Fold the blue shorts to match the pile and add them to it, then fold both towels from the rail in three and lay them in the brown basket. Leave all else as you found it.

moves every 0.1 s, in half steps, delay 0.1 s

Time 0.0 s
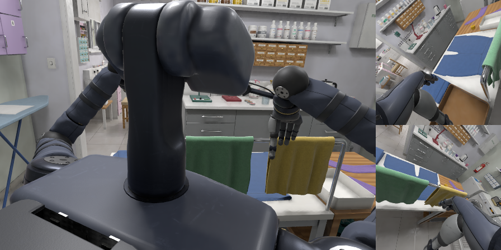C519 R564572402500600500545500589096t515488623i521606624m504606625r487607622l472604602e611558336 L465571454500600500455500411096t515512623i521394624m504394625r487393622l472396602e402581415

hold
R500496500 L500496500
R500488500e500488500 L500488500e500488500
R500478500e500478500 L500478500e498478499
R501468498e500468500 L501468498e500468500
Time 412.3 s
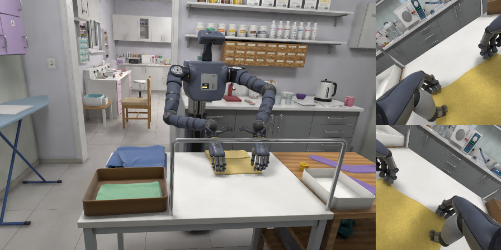C519 R550654526514599499513497401042t515518624i521575625m504575625r487576622l472578609e479612604 L596654530486599497494503600042t515482624i521425625m504425625r487424622l472422610e633568619

R500510500 L500510500
hold
hold
hold
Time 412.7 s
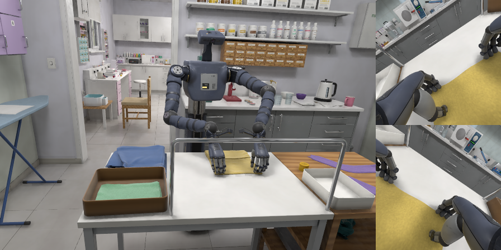C519 R550656526514599499513497401042t515518624i521575625m504576625r487576622l472578609e480612605 L596656530486599496494503600042t515482624i521425625m504425625r487424622l472422610e632569619

R500502500 L500502500
R500504500 L500504500
L498506499m500499500
R500504500
L500506500
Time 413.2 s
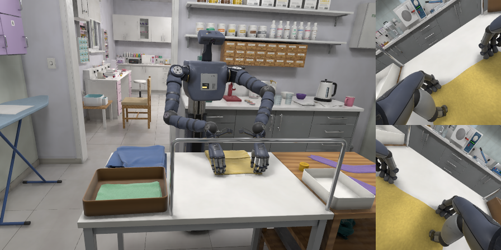C519 R550656526514599499513497401042t515518624i521575625m504576625r487576622l472578609e480612605 L596657530486599496494503600042t515482624i521425625m504425625r487424622l472422610e632570619

R500506500
L498506499t500499500
R502506501 L498508499m499499500
Lt500499501
hold
Lm500499501
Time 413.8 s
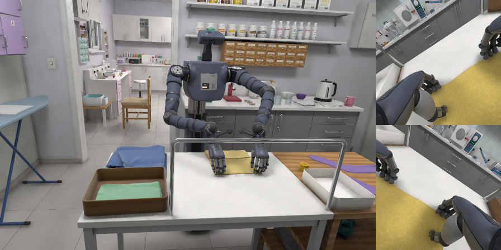C519 R550656526514599499513497401042t515519624i521575625m504576625r487576622l472578609e480612605 L596657530486599496494503600042t514482624i521425625m504425625r487424622l472422610e632570619

Lt501499500
Rm501499500 Lt502499500
Rt500504500i500495500m500495500r500495500l500494500 Lt501493499i500504500m500504500r500505500l500503500
R500508500 L499508502t501494499m500505500
R499508502t500504500r500495500 Lr500505500l500503500
Rt500504500i500495500m500495500r500495500l500495500 L501508502t500496500i500504500m500505500r500505500l500504500
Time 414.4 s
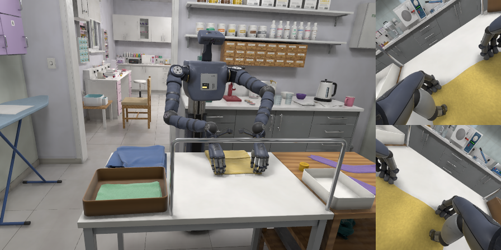C519 R551657526514599499513497401038t515520624i521572625m504573625r487572622l472574609e480612605 L596657530486599496494503600037t515479624i521428625m504427625r487428622l472424610e632570619

R499508502t500504500i500495500r500495500l500495500 L501508502m500505500r500505500l500504500
Rt500505500i500495500m500496500r500495500l500495500 L501510502t500496500i500504500r500505500l500504500
R499510502t500505500i500495500m500496500r500495500l500495500 L501510502t500495500i500504500m500505500r500505500l500504500
R499510502t500505500i500495500m500496500r500495500l500495500 L501510504m500505500r500505500l500505500
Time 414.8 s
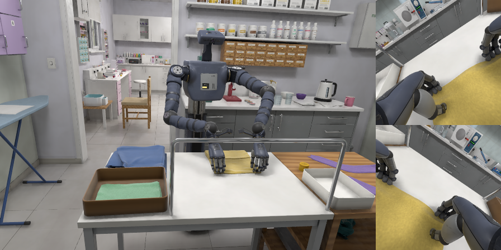C519 R551656526514599499513497401030t515522625i521567625m504568625r487567622l472568609e480613605 L596657530486599496494503600030t515477624i521432625m504432625r487433622l472428610e632570619

R499508502t500506500i500495500m500496501r500495500l500495500 Lt500495500i500504500r500505500l500505500
Rt500506500i500495500m500496501r500495500l500495500 Lt500495500i500504500m500505500r500505500l500506500
R499510502t500507500i500494500m500496501r500494500l500495500 L499510502t500494500i500504500m500505500r500505500l500506500
Rt500507500i500494500m500495500r500494500l501495500 Lt500493499i500504500m500505500r500505500l500506500
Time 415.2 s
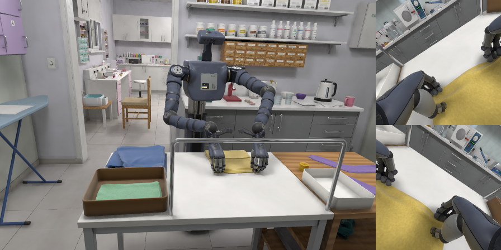C519 R551656527514599499513497401021t515526625i521561626m504564625r487562622l472562609e480613605 L596657531486599496494503600023t515474625i521436625m504436625r487439622l472434610e632570619

Rt500507500i500494500m500495500r500494500l501495500 L501510502t500493499i500504500m500505500r500506500l500506500
R498510501t500508499i500494500m500495500r500494500l500495500 L501510502t500493499i500504500m500505500r500506500l501506500
Rt500509499i500494499m500495500r500494500l500495500 L501510502t500495500i500504500m500505500r500506500l501506500
Rt500509499i500493499m500495500r500494499l500495500 Lt500495500i500504500m500505500r500506500l500506500
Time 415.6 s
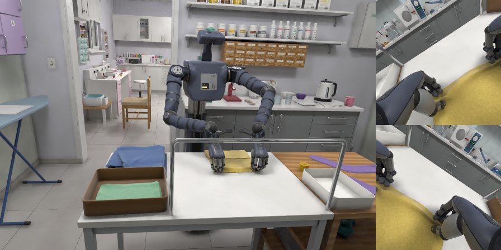C519 R551656527514599499513497401010t515531625i521555626m504558625r487555622l473556609e479613605 L596657531486599496494503600012t515468624i521441625m504441625r487445622l472442610e633570620

Rt500508499i500493498m500495500r500494499l500495500 Lt500495500i500505500m500505500r500506500l500506499
Rt500503499m500495500l500496500 Lt500494500i500505500m500505500l500505499
Ri499497499m500495500 Lt500493500i500505500m500505500
R499510502t500511497i499495498m500498499 Lt500492500i500505500m500501500
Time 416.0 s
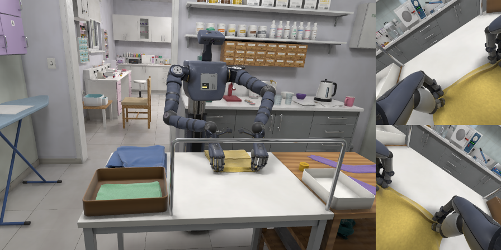C519 R551656527514599499513497401004t515534626i522552626m504554626r487549622l472551609e479613605 L596656531486599496494503600005t515466625i521445625m504445625r487451622l472449609e633570620

Rt502523493i498490496m500496498 Lt500497499i500506499
Rt503533487i498484493m500494496 Lt500489497i500504499m501504499
Rt504535484i498481492m501492496 L501512502t501477492i499511496m501508497
Ri498480491 Lt503466486i498515493m501511496
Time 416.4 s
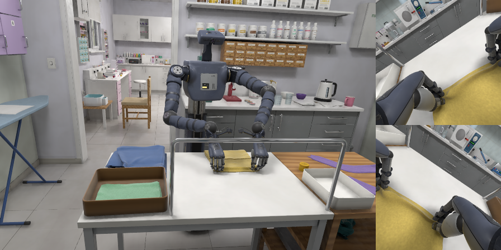C519 R551656527514599498513497401001t515537625i522552626m504553625r487547621l472549609e479613605 L596656531486599496494503600002t515464626i522449626m504446626r487452622l472451609e633570620

Lt504463483i498517492m501511495
Rm500492496 Lt504463482i497518491m501512494
Rt504533484i499480491 Lt504463482
hold
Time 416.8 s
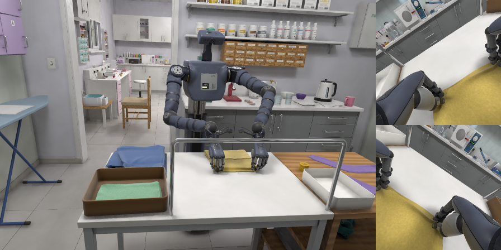C519 R551656527514599499513497401000t515538625i520552626m504553625r487547621l472549609e479613606 L596656532486599496494503600000t515462626i520448626m504447626r487453622l472451609e633570620

Li497520491
hold
L499510502
R496504499500502500500 L499506502
R496500501 L501502502500500500500
R498494501498500499500 L501496504498500499500
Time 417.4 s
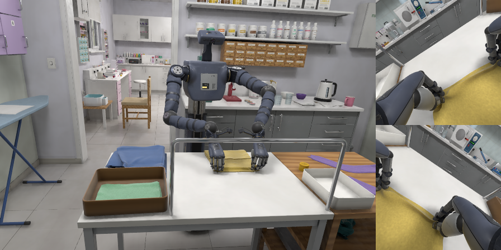C519 R551656527514599498513497401000t515538625i520552626m504553625r487547621l472549609e479613606 L596656532486599496494503600000t516461625i523448626m505447626r487453622l472451609e633570620

R497486503 L500488506496500499500
R498478506496500501500 L500480508496500499500
R500474508496500501500 L497474510496500499500
R499472512494500498500 L499474512496500499500
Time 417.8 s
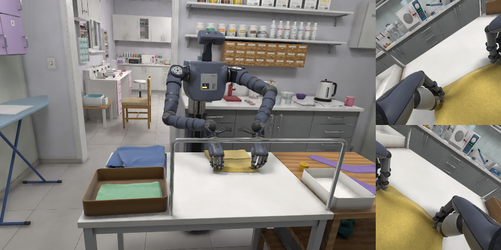C519 R550654528514599497513495401000t514538625i521552626m504553625r487547621l472549609e478614606 L596654533487599494494505600000t516459625i523448626m505447626r487453622l472451609e636569621

R498472514494500498500 L498474514494500500500
R497474516494500500500 L499474516492500500500
R497476516492500500500 L497476516492500500500
R499486510 L499488510
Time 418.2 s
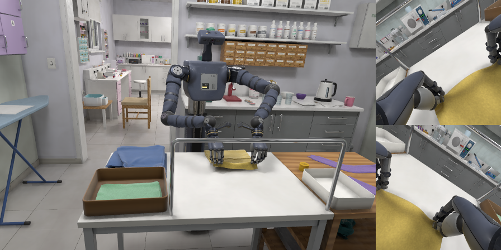C519 R550648531515599492513490401000t514538625i521552626m504553625r487547621l472549609e475614608 L595648535487599489494510599000t516459625i523447626m505447626r487453622l472451609e642567624

hold
hold
hold
hold
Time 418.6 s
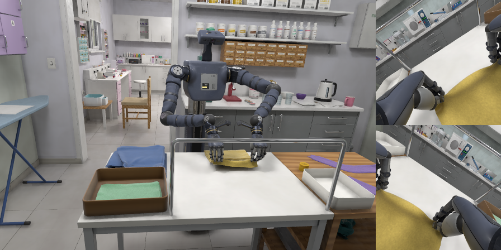C519 R550646532515598490513488402000t515538625i521552626m504553625r487547621l472549609e474615608 L595646537487598487494512599000t516459625i523447626m505447626r487453622l472451609e643567626

R501486513496500499500 L499482512496502499500
R499472525492500500500 L495468524492502500500e526486518
R497472530490500499500 L496468528490500499500
R497478530490500499500 L496478530490500499500
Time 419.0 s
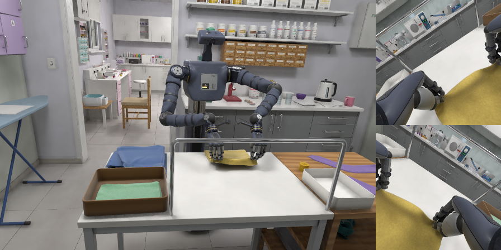C519 R550643534515598487513485402000t515538625i521552626m504553625r487547621l472549609e473616610 L595643539488598484495515599000t516459625i523447626m505447626r487453622l472451609e646566628

R498486529492500500500 L498486529492500500500t503467484
R498490529494500500500 L498490529494500500500
R497492530494500500500 L497490530494500500500
R497490532492500500500e483504516 L495492532494502500500
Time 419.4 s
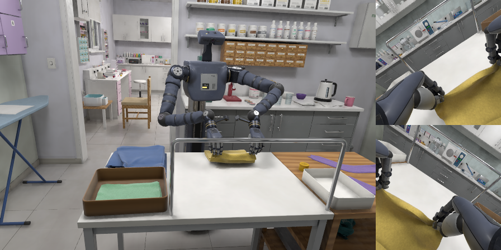C519 R549639541516597481512479403000t515539625i521552626m504553625r487547621l472549609e470618613 L594639545488597478494522597000t516458625i523447627m505447626r487453622l472451609e651567633

R494492534494500498500 L497494532494500498500
R495494532494500498500 L494494534494500498500
R497496532494500500500 L494496534494500500500
R496496534494500500500 L497496532494500500500
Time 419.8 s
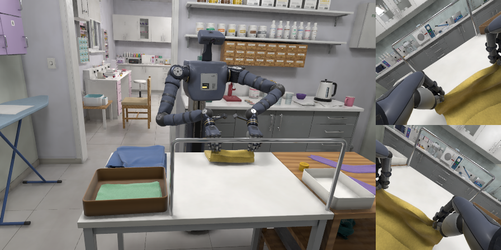C519 R548637548516596476512473404000t515539625i521552626m504553625r487547621l472549609e466619617 L593637552489596473495526596000t516458625i523447627m504447626r487453622l472451609e655569638

R496498534496500499500 L496498534494500498500
R497500532496500499500 L496500534496500499500e511506518
R497502532 L495502532e510504515
R495504532 L496506530e510504515
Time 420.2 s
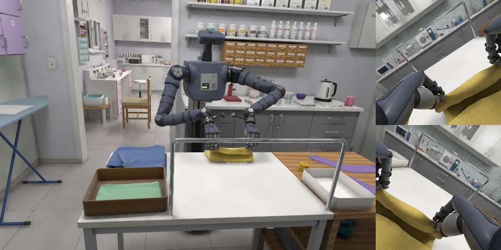C519 R548637555517594472512470406000t515539625i521552626m504553625r487547621l472549609e464621622 L593637559489595469495530595000t516458625i523447627m504447626r487453622l472451609e658571643

R495508532 L497508532e508504515
R497510532 L497508532e508506515
R497510530 L497510532e508506515
R496510530 L495512532
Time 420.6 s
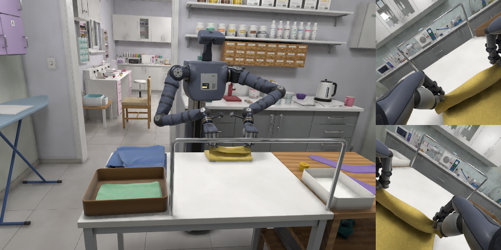C519 R547638562517594472512469406000t515539625i521552626m504553625r487547621l472549609e462623626 L592638566489594469495531595000t516458625i523447627m504447626r487453622l472451609e660573646

R496512530 L496512528
R496512528 L496512528
R496514528502500501500 L498514529502500501500
R498516529504500501500e492502512 L496516528504502501500
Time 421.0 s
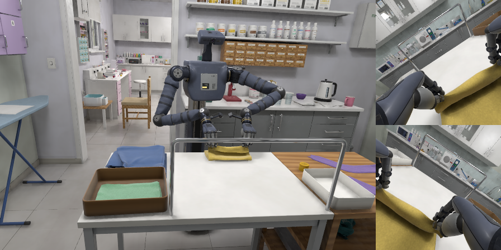C519 R546641568517594472512469406000t515539625i521552626m504553625r487547621l472549609e460624631 L591641573489595469495530595000t516458625i523447627m504447626r487453622l472451609e661575649

R499518527504500501500 L497520526504502501500
R497520524504500501500 L497520524504500501500
R497522524504500499500 L497522524504500499500
R498522522504500499500 L498522522504500499500
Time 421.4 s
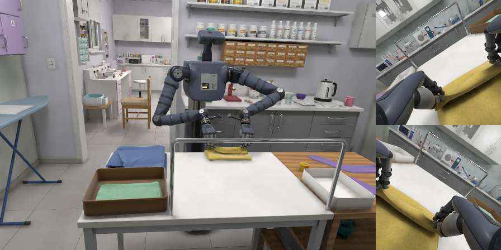C519 R545645574516595474512472405000t515539625i521552626m504553625r487547621l472549609e459625634 L590645579488595472495528596000t516458625i523447627m504447626r487453622l472451609e662577652

R497522518506500502500 L499520518506500500500
R498520514506500502500 L500520515506500502500e499500498
R499518510506500500500 L499518510506500502500e497500495
R500516508506500500500 L498514508506500500500t505476486m500508496
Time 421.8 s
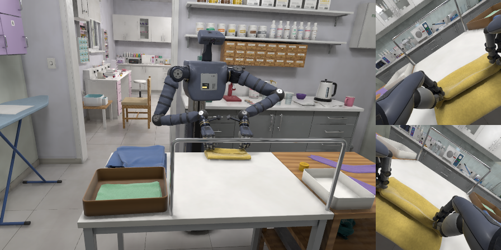C519 R545650579516596478512476404000t515539625i521552626m504553625r487547621l472549609e458625637 L590649583488596476495524597000t514451623i523449626m505451625r487453622l472451609e662578653

R498512506504500501500 L498512506
R498508506502500501500 L499510504502500501500
R499504504502500501500
L499502502t505477487
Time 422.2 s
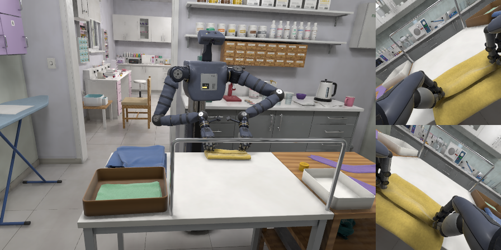C519 R545652580516597481512479403000t515539625i521552626m504553625r487547621l472549609e458626638 L590652584488597478495521598000t514450622i523450626m503451625r487453622l472451609e661579652

hold
hold
Li496518492
hold
Lt505476487
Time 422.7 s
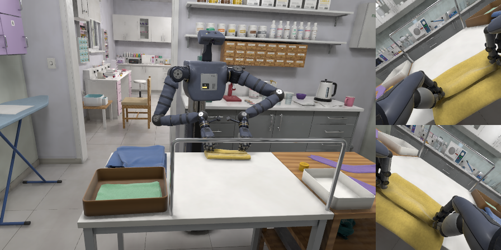C519 R545652580515597481513479403000t515539625i521552626m504553625r487547621l472549609e458626638 L590652584488597479495521598000t514450622i523450626m503451625r487453622l472451609e661579652

R500502500502500501500 L500502500502500501500
R500502500504500499500 L500502500506500500500i497518492
R501504498506500500500 L501504498508498500500
R501504498508500500500 L501506498508498500500
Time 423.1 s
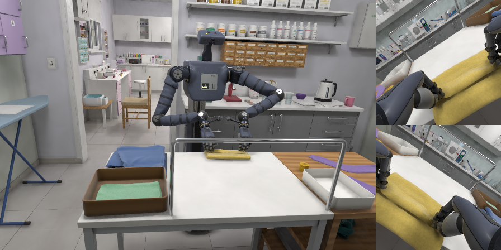C519 R545653580516597483512481403000t515539625i521552626m504553625r487547621l472549609e458626638 L590652585488597481495519598000t513450622i522450625m503451625r487453622l472451609e661579652

R501504498508500502500 L501506498508500500500
R501504498508500502500 L501506498508500500500
R501504498506500500500 L501506498
hold
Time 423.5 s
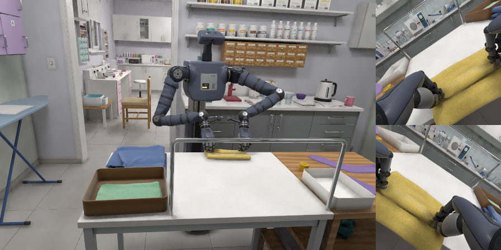C519 R545653580515598488513486402000t515539625i521552626m504553625r487547621l472549609e459626636 L590653584488598486494513599000t513450622i522451625m503451625r487453622l472451609e661577650

L502506501502500501500
hold
hold
R501502498 L503502497
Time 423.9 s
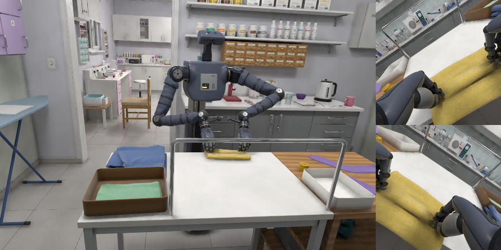C519 R545653580515598490513488402000t515539625i521552626m504553625r487547621l472549609e459625636 L589654585487598488494512599000t513450622i522451625m503451625r487453622l472451609e660577649

R499504496
R500504492 L504502495
R500502492 L504502495
R500502492 L504502495
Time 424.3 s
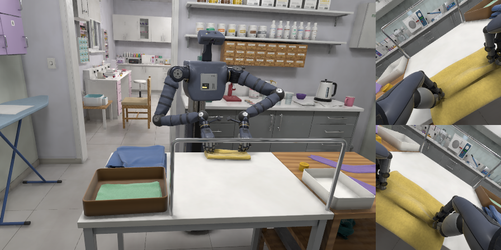C519 R545654579515598490513488402000t515539625i521552626m504553625r487547621l472549609e459625636 L589654584487598488494512599000t513450622i522451625m503451624r487453622l472451609e660577649

R501502490 L504502495
R501502490 L502502494
R501502490 L502502494
R501502490 L502502494
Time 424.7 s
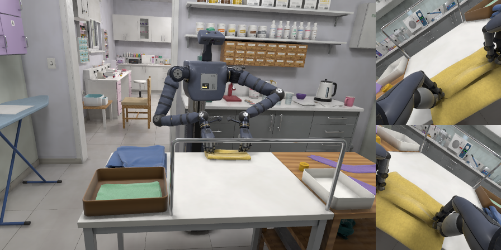C519 R545654578515598490513488402000t515539625i521552626m504553625r487547621l472549609e460625635 L590654584487598488494512599000t513451622i522451625m503451624r487454622l472451609e660577649

R499502489e499494489
R499502489 L501502496
R498504491499500502500 L501502496
R500504494 L501502496
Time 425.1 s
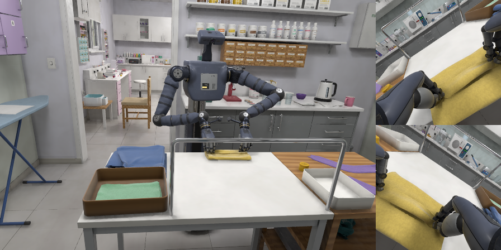C519 R545654576515598490513488402000t515539625i521552626m504553625r487547621l472549609e459625633 L590654583488598488494512599000t513451622i522451625m503451624r487454622l472451609e660577649

hold
R499502496500500500500
L501502498500498500500
hold
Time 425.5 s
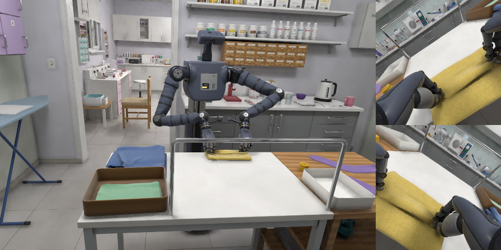C519 R545654576515598490513488402000t515539625i521552626m504553625r487547621l472549609e460625633 L590654583488598488494512599000t513451622i522451625m503451624r487454622l472451609e660577649

R499502498
hold
R499496498500500500500 L500496500
R499492498 L498490499501502502500
R498492499502500501500 L498490499
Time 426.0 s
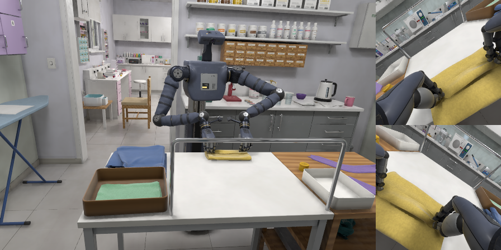C519 R545653576515598490513488402000t515539625i521552626m504553625r487547621l472549609e460625633 L590653583488598488494512599000t513451622i522451625m503451625r487453622l472451609e660577649

R498492501 L498492499
R499494504502500499500 L498496499502500501500
R498498506
R498500508502500501500 L501500498502500501500
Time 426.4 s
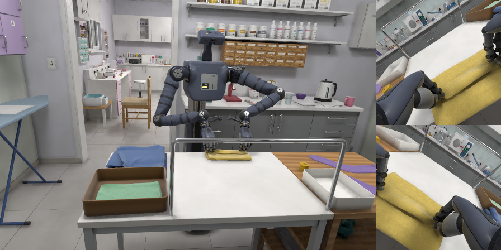C519 R545652576515599492513490401000t515539625i521552626m504553625r487547621l472549609e460624632 L590652582486598489494510599000t513451622i522451625m503451625r487453622l472451609e661576649

R499500510502500501500 L501500498502500501500
hold
R501500504
hold
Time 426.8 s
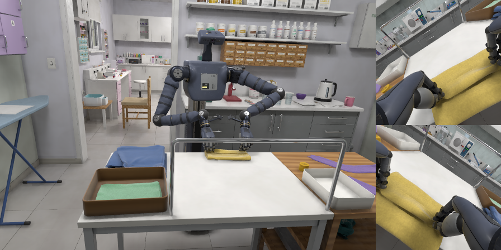C519 R545652578515599493513491401000t515539625i521552626m504553625r487547621l472549609e460625633 L590652582486599490494509599000t513451622i522451625m503451625r487453622l472451609e660576648

hold
Ri499480491 L499500498t505476487i497516492
Rt503522490i500490496m501499498r500506501l499506501 L499498496502500499500t504487493i498508496m501501498r500494501l499495501
R500498500502500501500t501500498i501506499m500510500r499513501l498515501 Lt502510501i499492500m500487502r499485501l498486502
Rt501485500i501516500m500513500r499521500l499521500 L501500496t502523502i499484500m500482501r499477500l499480501
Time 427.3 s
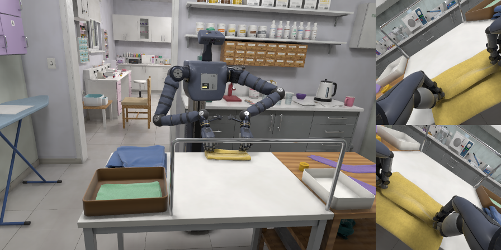C519 R545652578515599493513491401000t514539625i520553626m504553625r487548621l472550609e460625633 L590652582487599490494509599000t513450622i522450625m503451625r487452622l472450609e660575648

R499500502t500481500i499518499m500513500r500515500l500516500 L501500496i501482500m499479502r500482499
R499500502t500482501i499515499m500512501r501508499l501509499 L499498496502502501500t501521502i500485500m501488500r501490499l501492499
R499500502502500499500t500493500i500506499m500507501r501506500l502506499 Lr501495499l502494499e498490491
Rt500499500 L499500498m501499499
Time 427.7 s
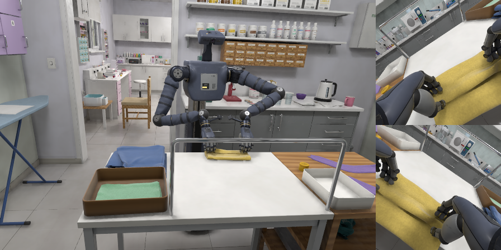C519 R545652578514599494513492401031t515523624i521570625m504568625r487567622l471570610e460625633 L590651581487599491495508600026t515472624i522432626m503430626r487430622l471431610e660575647

L499500496
R499498502l500501500 L502500494
hold
R499500502502502501500 L501498496502500501500
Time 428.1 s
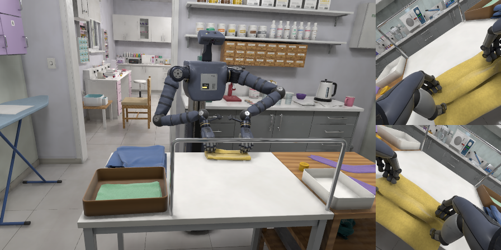C519 R545652579515599495513493401035t515522624i521572625m504572626r487571622l473574609e460625633 L590652580487599492495507600033t515477624i521429625m504429625r487428621l473427609e660574646

R500500500
hold
hold
hold
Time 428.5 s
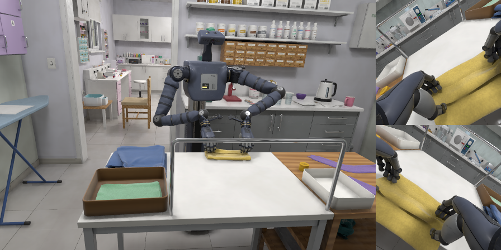C519 R545651579515599495512494401035t515522624i521572625m504572626r487571622l473574609e460625633 L590651580486599493495507600033t515477624i521429625m504429625r487428621l473427609e660573646

hold
R499506502 L499506502501498498500
R501512504498498501500 L501512504
R500510506 L500512506
R500506508 L500506506498500499500
R498502508 L498502508
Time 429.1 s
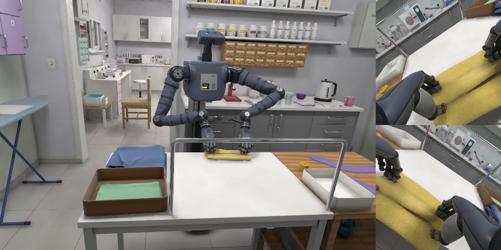C519 R545653580514599495513493401035t515522624i521572625m504572626r487571622l473574609e460625634 L590653580487599493494506600034t515477624i521429625m504429625r487428621l473427609e659575646

R498500506 L498502508
R500500506 L500502508
R500500508m500499499 L499500510
R499500510 L499500512
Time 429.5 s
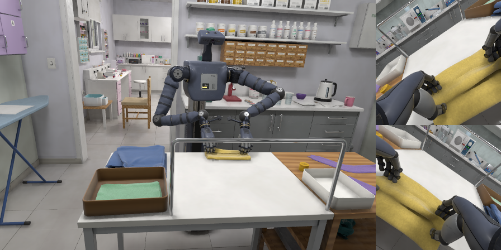C519 R544653581514599494513493401035t515522624i521572625m504572626r487572622l473574609e459625635 L590654582488599492494507600034t515477624i521429625m504428625r487428621l473427609e660575647

R499500510 L499500512
R499500510m501500500 L499500510
R499500510498500499500 L499500510
R499500510 L499500512
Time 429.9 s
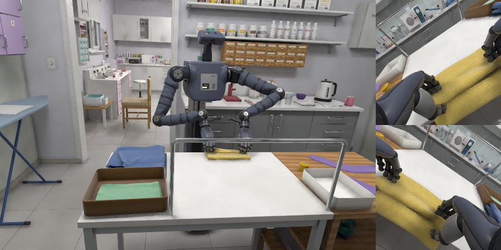C519 R544653583514599494513493401034t515522624i521572625m504571625r487572622l473574609e459626636 L590653584488599492494507600034t515477624i521429625m504428625r487428621l473427609e660576648

R499500512 L498500514498500501500
R499500512m499500500 L497500516
R499500512 L499502516
R498500514 L498500514
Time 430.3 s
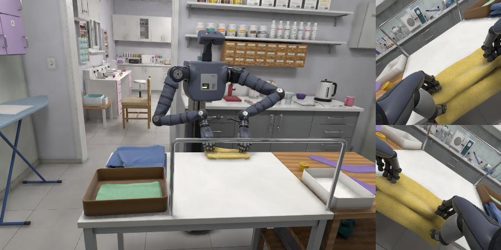C519 R544653585514599494513492401035t515522624i521572625m505571625r487572622l473574609e458626638 L589653587487599491494508599034t515477624i521429625m504428625r487428621l473427609e661577650

R498500514 L497500516e501498502
R498500514 L497500518
R498500514m500500501 L499500518
R500500515 L499502518
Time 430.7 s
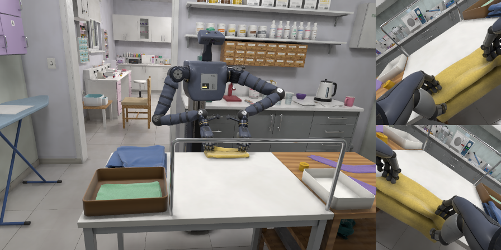C519 R544653588514599494513492401035t515522624i521572625m504572625r487572622l473574609e457626640 L589653591487599491494509599034t515477624i521429625m504428625r487428621l473427609e662577651

R500500515498500499500e494498505 L499502518
R499500510
L499500504
hold
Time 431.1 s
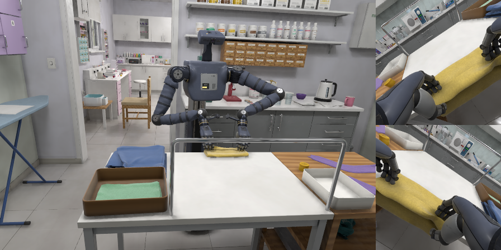C519 R544653591515599493513491401035t515522624i521572625m504572626r487572622l473574609e457626641 L589654594487599491494509599034t515477624i521429625m504428625r487428621l473427609e662577653

Rm501499499 Lm499501500
hold
hold
R501504496504500501500 L501502496
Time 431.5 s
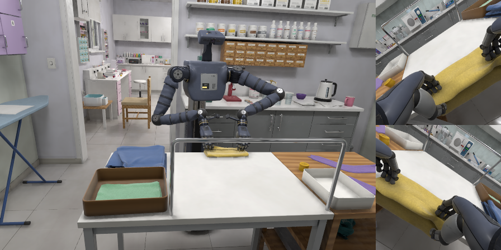C519 R543653591515599493513491401034t515522624i521572625m504571625r487572622l473574609e456626641 L589653594487599491494508599034t515478624i521429625m503429625r487428621l473427609e662577653

R501506490506500502500 L502506492502500501500
R502504486 L503506488
R502502486m499500500 L501502488502498499500m501499501
R501500488 L501500488m501498501r500500501
